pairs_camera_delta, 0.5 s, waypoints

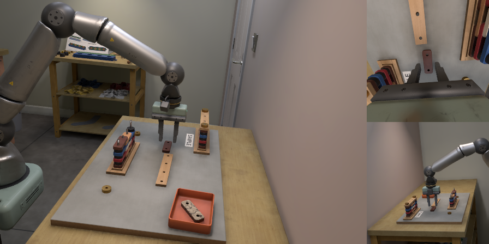R -53 55 1032, -8 92 38, -99 -11 4, 37. Base. Camera 501, 8 -92 -38

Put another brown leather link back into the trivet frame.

position x=-2 y=+23 z=+9 rotation rx=-0.1 ry=-0.1 rz=+0.1 | base forward=+0 left=+0 turn_left=+0.0
